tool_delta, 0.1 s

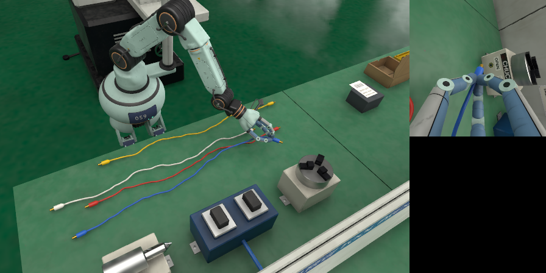R 295 852 776, 80 47 -36, -15 -43 -89, 1, tips 0 -10 147, 5 3 145, -9 6 148. Base. Camera 951, 2 74 67, 100 -3 0

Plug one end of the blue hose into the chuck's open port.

R507494514483496509499t500506497i496497497m509494495 B500500500
